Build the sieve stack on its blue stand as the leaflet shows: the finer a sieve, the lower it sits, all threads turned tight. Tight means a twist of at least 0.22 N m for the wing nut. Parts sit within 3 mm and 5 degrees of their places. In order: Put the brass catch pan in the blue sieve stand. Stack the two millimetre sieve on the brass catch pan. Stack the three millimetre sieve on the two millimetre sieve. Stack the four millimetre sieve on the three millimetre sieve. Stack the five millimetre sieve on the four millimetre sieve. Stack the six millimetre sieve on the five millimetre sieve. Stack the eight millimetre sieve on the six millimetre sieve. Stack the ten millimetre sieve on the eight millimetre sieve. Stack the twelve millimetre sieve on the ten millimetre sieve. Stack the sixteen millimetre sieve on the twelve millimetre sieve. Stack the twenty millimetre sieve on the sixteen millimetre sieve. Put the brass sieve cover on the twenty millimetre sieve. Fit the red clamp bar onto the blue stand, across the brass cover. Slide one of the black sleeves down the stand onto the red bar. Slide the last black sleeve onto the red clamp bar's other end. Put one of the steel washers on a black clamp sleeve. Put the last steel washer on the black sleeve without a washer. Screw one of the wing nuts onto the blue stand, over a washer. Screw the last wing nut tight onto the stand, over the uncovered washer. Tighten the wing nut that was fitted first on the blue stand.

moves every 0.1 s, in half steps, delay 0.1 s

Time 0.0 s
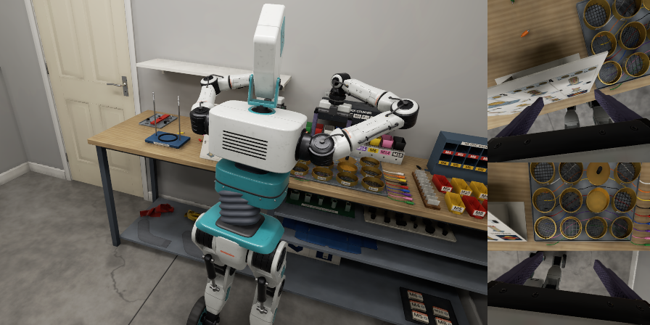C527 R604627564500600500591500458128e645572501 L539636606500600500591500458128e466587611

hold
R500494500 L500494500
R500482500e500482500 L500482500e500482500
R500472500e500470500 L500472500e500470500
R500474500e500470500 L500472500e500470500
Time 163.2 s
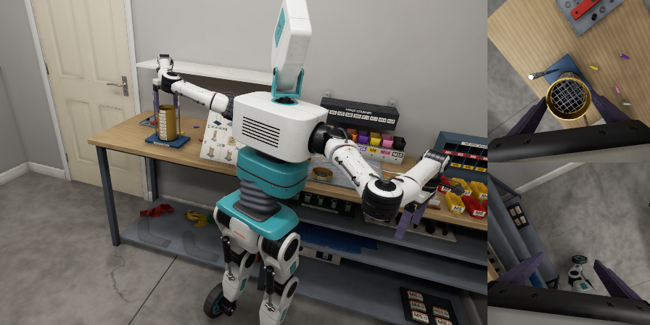C527 R653660454500600500426500433128e595599406 L400637658500600500569500572105e424581588

hold
L500504500500500500512
hold
hold
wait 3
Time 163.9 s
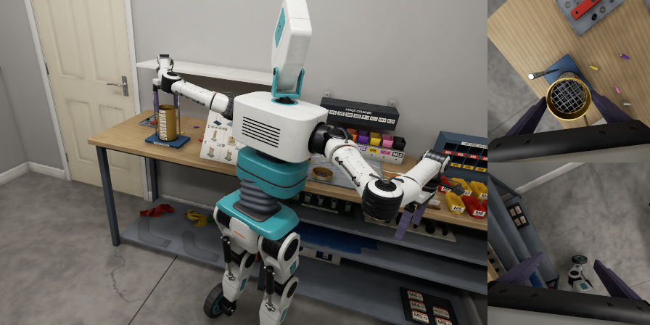C527 R653660454500600500426500433128e595599406 L400637658500600500569500572116e424581588

L500488500
L498468500
L493462479
L484472445
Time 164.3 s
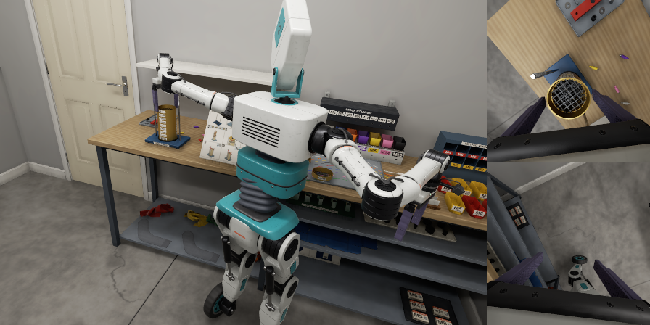C527 R653660454500600500426500433128e595599406 L399633658500600500569500572117e424579588

L481482410e476496414
L490492387
L531500401500506498500
L591502445498516498500
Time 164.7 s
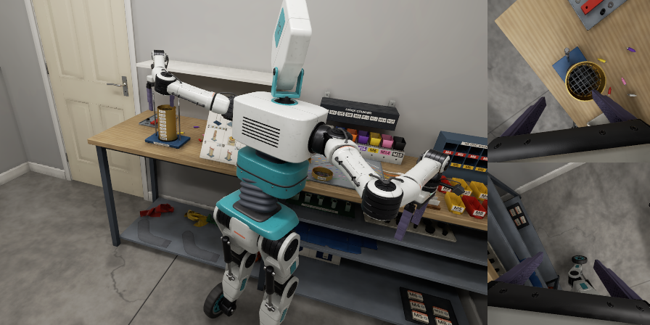C527 R653660454500600500426500433128e595599406 L397630638499600500570500572117e420579565

L629506491498522500500
L636512526498522500500
L619518544498524498500e499510546
L599522555498528498500
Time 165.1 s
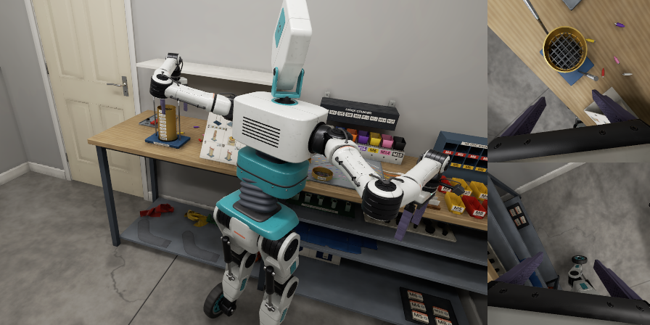C527 R653660454500600500426500433128e595599406 L420631636499600500578501562117e420579562

L583524565500532498500
L574530572500536498500
L576530576500538498500
L584526575500540498500
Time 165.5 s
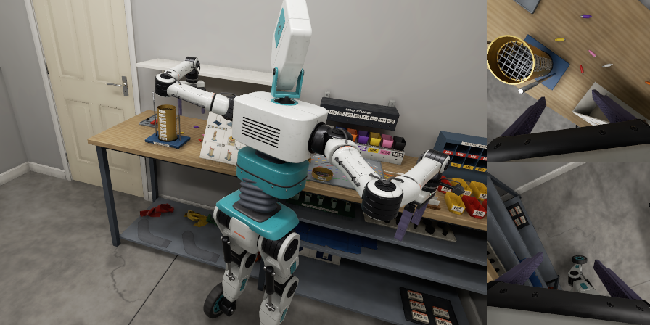C527 R653660454500600500426500433128e596599406 L439637650499600500591501542117e421581578

L599516565500538500500e529530591
L621502546502536500500e535536590
L636486526502528498500
L640474509500516498500
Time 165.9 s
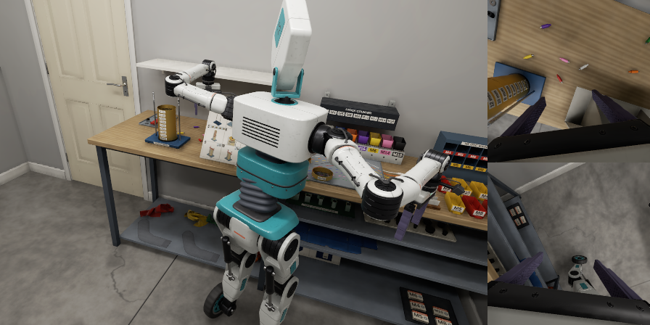C527 R653660454500600500426500433128e596599406 L464640664500600500599501511117e430589602

L619474500500506500500
L577482497
L547486495
L539488494
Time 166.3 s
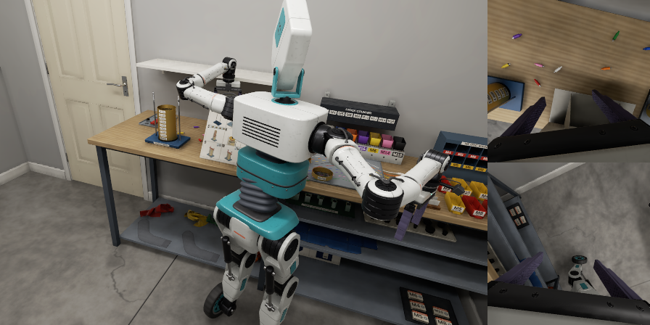C527 R654660454500600500426500433128e596599406 L486635664499600500600501507117e438595615

L539488496
L541488496
L541490496e525506524
L548488493
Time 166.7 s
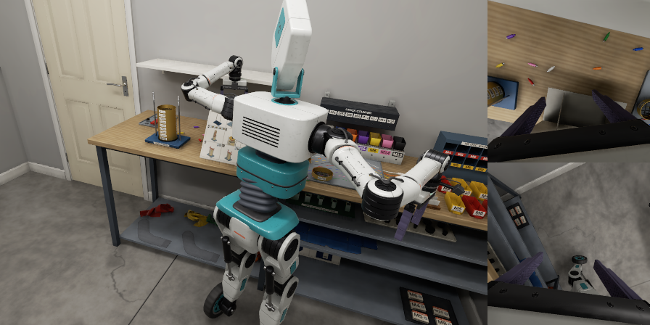C527 R653660454500600500426500433128e595599406 L495632663500600500600500507117e444597620

Re502508500 L558482490e534492529
Re502512498 L566478490e535472525
L569476488e541468526
L587470483e554468532
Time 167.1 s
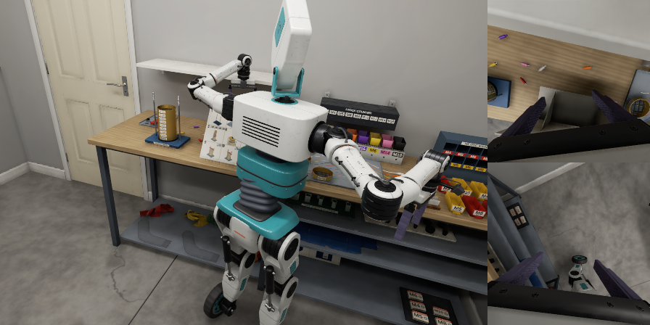C527 R653660454500600500426500433128e596600406 L506629661500600500600500507117e450594624

L613460476e581462542
L632456469e591446538
L637460462500498498500e595430526
L634466457e593420512
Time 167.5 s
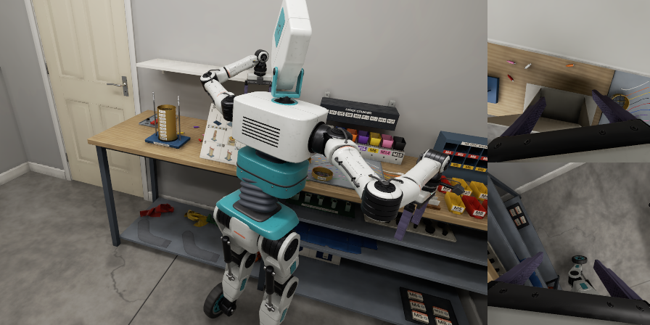C527 R653660454500600500426500433128e596600406 L529621656499600500600501507117e466585633

L632474453e600430505
L634488445500498498500e607452502
L631504437e609472500
L624520429e604484495
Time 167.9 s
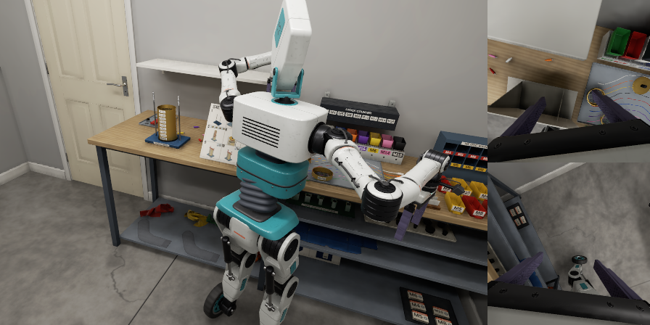C527 R653660454500600500426500433128e596600406 L558615646499600500600501509117e488571634

L616534424
L602544424500490498500
L586552426500478498500
L573560428498468498500
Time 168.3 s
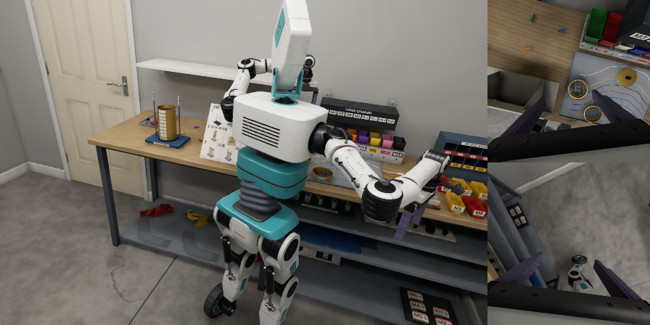C527 R653660454500600500426500433128e596600406 L583622630499600500599501512117e510569632

L566568425498464498500
L562576422500462498500
L556586419500462498500
L551594415498462498500
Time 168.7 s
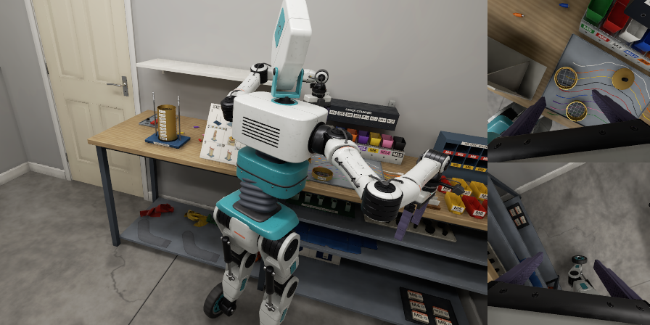C527 R653660454500600500426500433128e596600406 L600639611499600501591501541117e529574627

L545602414500462498500
L539602415500464498500
L532600418498468498500
L524586433498472498500
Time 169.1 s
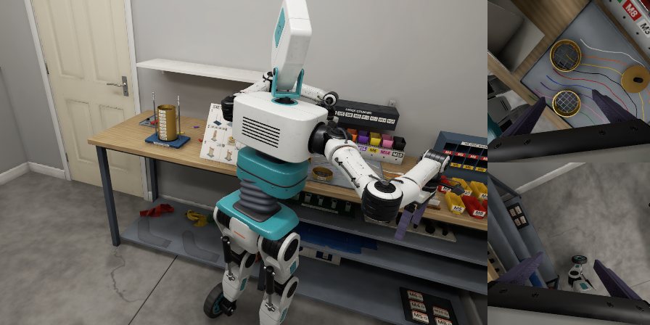C527 R653660454500600500426500433128e596600406 L609658595499600501579500562117e540581623

L518568450500480498500
L511542469500488498500
L504516486
L500502498
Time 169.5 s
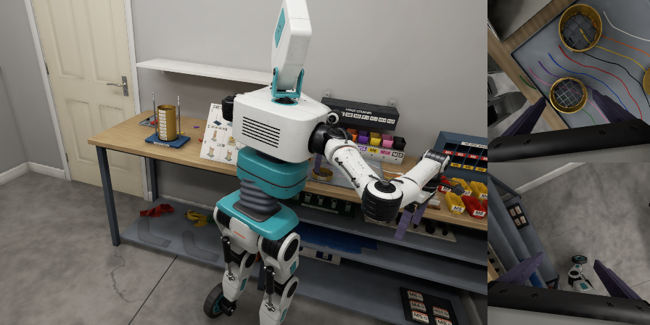C527 R653660454500600500426500433128e596600406 L613674583500600500568500574117e548588617

hold
hold
hold
L500516500500504502500
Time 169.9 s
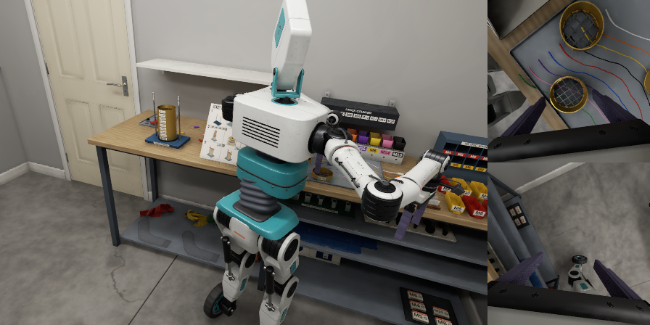C527 R653660454500600500426500433128e596600406 L613673583500600500568500574117e548588618

L500532500500508502500
L500538500500506500500
L500534500
L500522500
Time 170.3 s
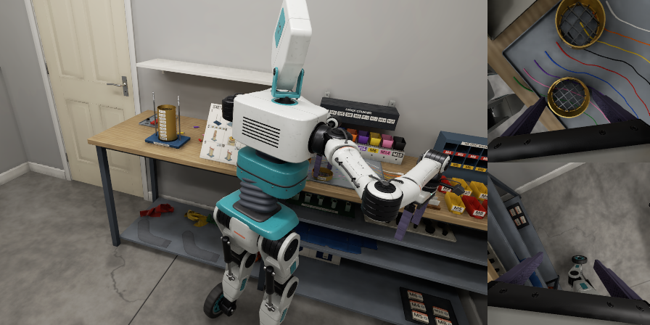C527 R653660454500600500426500433128e596600406 L613680583500600500571500571117e549591617

hold
L500500500
L500500500500500500476
L500500500
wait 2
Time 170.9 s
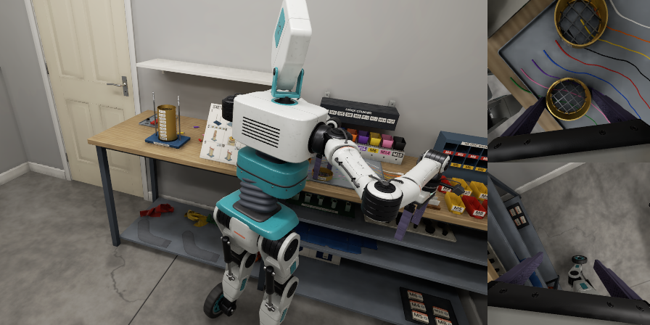C527 R653660454500600500426500433128e596600406 L613682583500600500571500571117e549593617

hold
hold
L500496500
L500478500
L500456500
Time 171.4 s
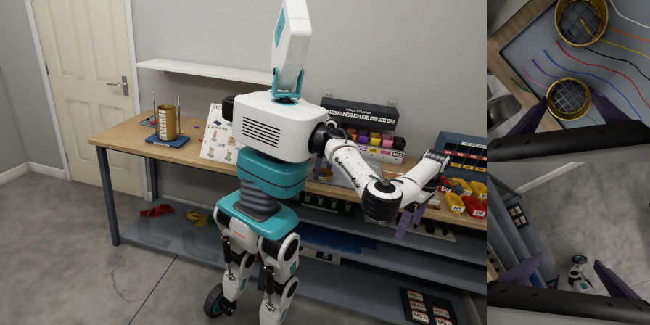C527 R653660454500600500426500433128e596600406 L613682583500600500571500571104e549593617

L500448500
L500450500
L500468500
hold
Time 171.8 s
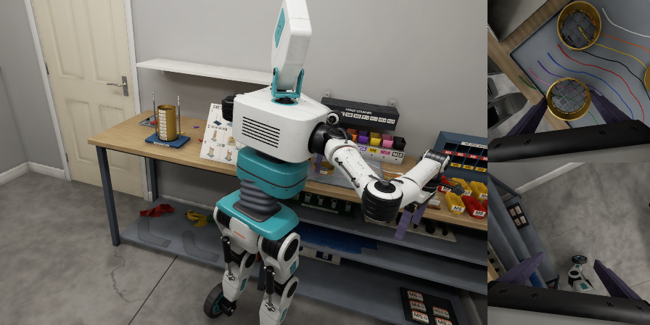C527 R653660454500600500426500433128e596600406 L613672583500600500571500571104e548588618

hold
L496476516500508500500
L489448531500514500500
L483426544500520500500
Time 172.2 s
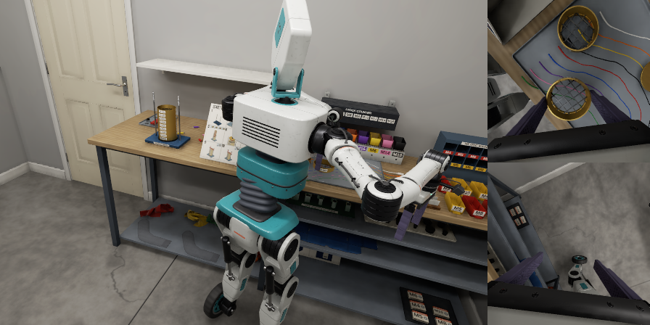C527 R654660454500600500426500433128e596600406 L612667585500600500573500568104e545584619

L476416551500526500500
L473410557500528500500
L469412558500528502500
L465414559500530502500
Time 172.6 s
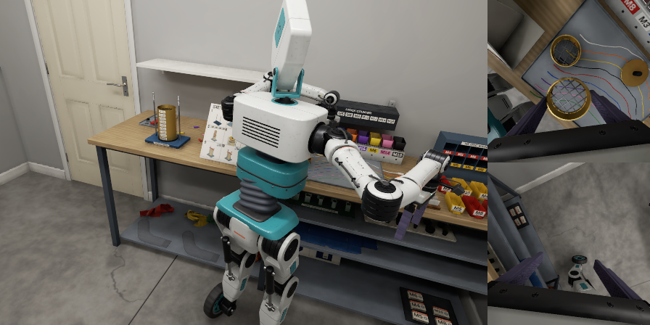C527 R653660454500600500426500433128e596600406 L608651595501600500583499555104e538578624

L463416561500532500500
L457420560500532500500
L452424562500534502500
L446428563500536502500e443474514
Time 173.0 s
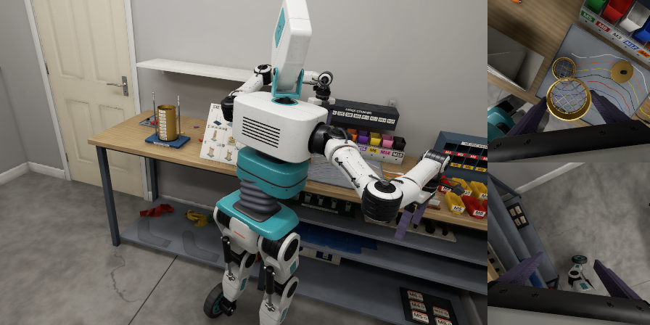C527 R653660454500600500426500433128e596600406 L599633608501600500594500534104e527572628

L440434564502536500500
L434440563502536500500
L430448564500534502500e436482509
L426456564500522502500e429478504
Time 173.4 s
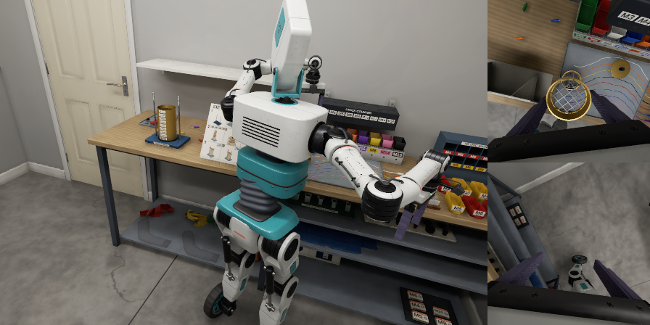C527 R653660454500600500426500433128e596600406 L584616623500600500600500504104e510567632

L420464563e423474499
L412472562e417484498
L408480559e419500502
L407492557e419504498
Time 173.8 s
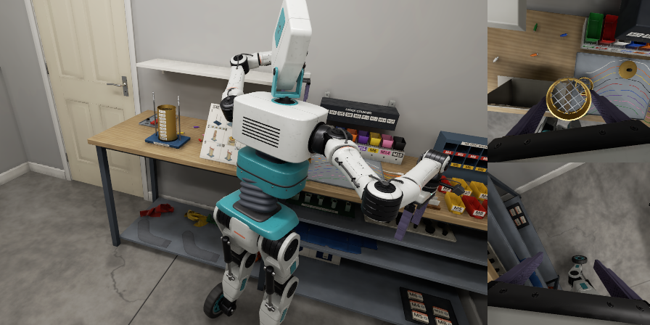C527 R653660454500600500426500433128e596600406 L569610635500600500600500497104e497564632

L405500555e418506494
L404508550500502500500e420520494
L402514546e420528492
L402522544
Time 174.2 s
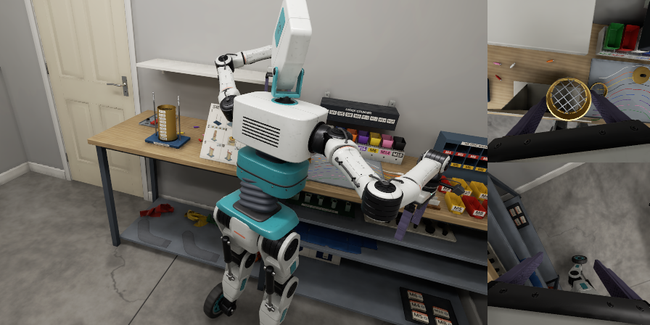C527 R653660454500600500426500433128e596600406 L545610649501600500600499496104e474568631

L403526542
L403534538
L404536536
L404538534
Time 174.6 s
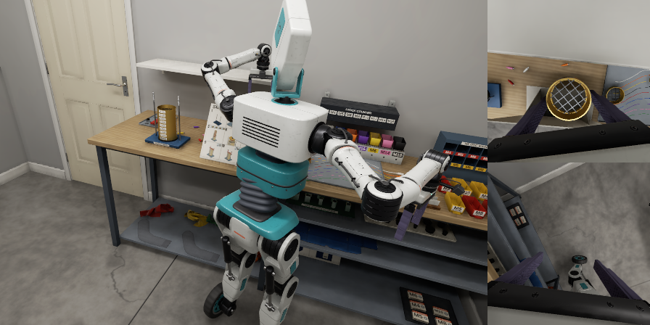C527 R653660454500600500426500433128e596600406 L526616657501600500600499496104e462575628

L404540534
L402540532
L401538530502502502500
L401538528
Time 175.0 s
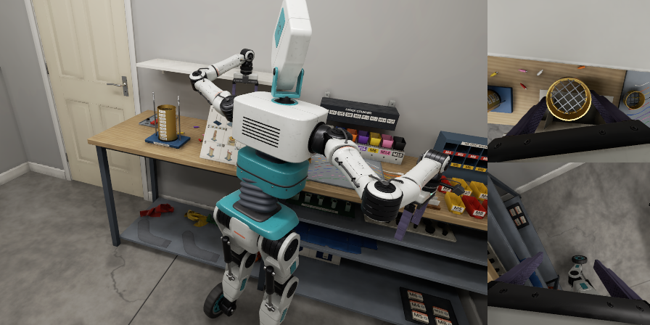C527 R653660454500600500426500433128e596600406 L505624664501600499600499496104e449586623

L401538526
L399536523
L398536519
L397534513
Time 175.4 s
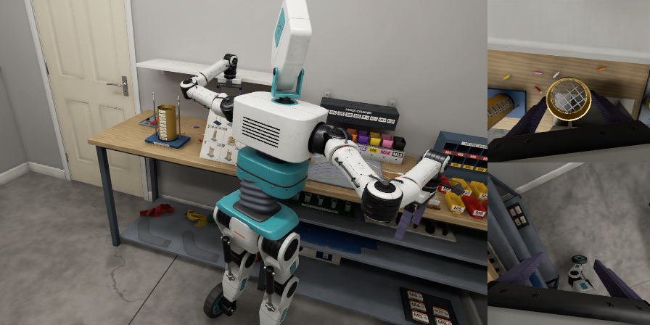C527 R653660454500600500426500433128e596600406 L480634670500600500600500495104e438596614

L396530509
L395526499500492500500
L397522487500484502500
L404510464500476502500
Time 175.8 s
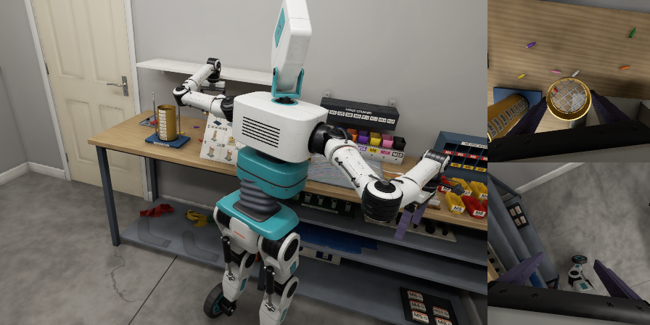C527 R653660454500600500426500433128e596600406 L460640671501600500600499497104e433601608

L415496443500470500500e463514436
L441480422500470500500e457486421
L465466410500472502500e458468413
L476458405498472502500e465460412
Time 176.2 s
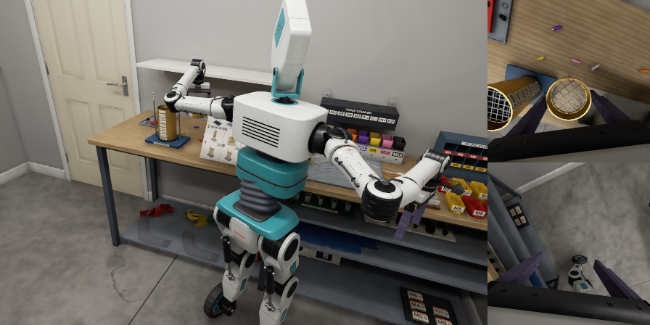C527 R653660454500600500426500433128e596600406 L441639657500600501598500520104e422602588

Re500504500 L472458403498470500500e473462409
L459462409498468498500e482456404
Re500494500 L443466419498468498500e488444401
L424470438498468498500e499436415
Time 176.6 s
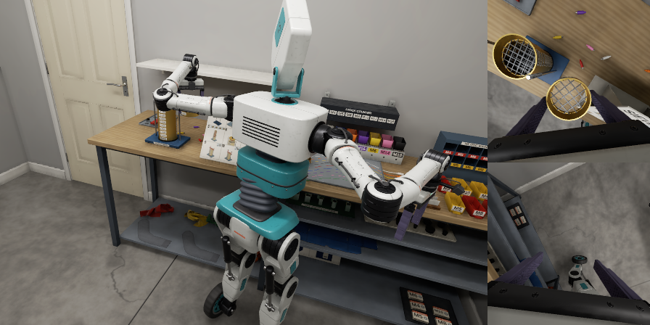C527 R653660454500600500426500433128e596601407 L435631639499600501592500539104e418595573

L413478457498472500500e506436430
L439488477500484500500e508454461
L477496493500494502500
hold
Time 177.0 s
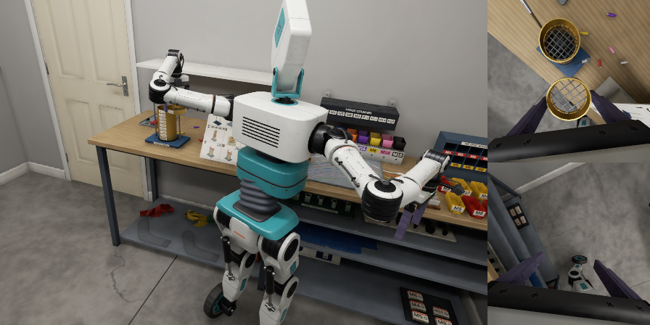C527 R653660454500600500426500433128e596600406 L419626629501600500583499556104e419583558

hold
L455498503500490500500
L408498509500480498500
L394500521500474498500e506472529
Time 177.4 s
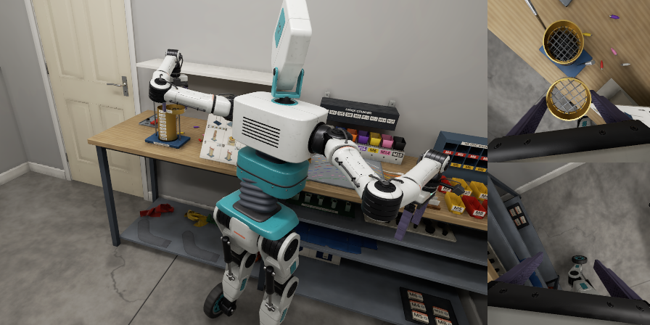C527 R654660454500600500426500433128e596600406 L415626630499600500581501559104e419582558

L406500537500474502500e509466550
L440498562501484504500e509478572
L475500583501494504500e516480585
L503502587e520482586
